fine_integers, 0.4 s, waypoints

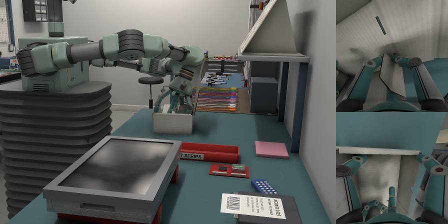R 516 -59 67, -32 -26 -91, -91 34 22, 116, tips 0 -68 147, 57 33 147, -57 33 147. L 545 96 16, 9 -9 -99, -23 97 -11, 0, tips 0 6 144, 4 -8 145, -7 -6 146. Base. Camera 755 -1368 404, -18 95 -24, 98 19 1
51625,-5923,6700,15950,-22060,319,11625,0,-6778,14655,5650,3269,14684,-5665,3252,14687,54548,9626,1617,-3583,30346,-1567,2,0,582,14427,354,-811,14534,-680,-645,14601,0,0,0

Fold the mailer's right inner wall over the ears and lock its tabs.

51767,-5993,4326,15554,-21980,781,11769,0,-6882,14654,5690,3279,14678,-5705,3262,14681,54374,9769,-483,-3679,30610,-1411,0,0,-450,13938,-905,519,13607,779,429,13628,0,2,-3
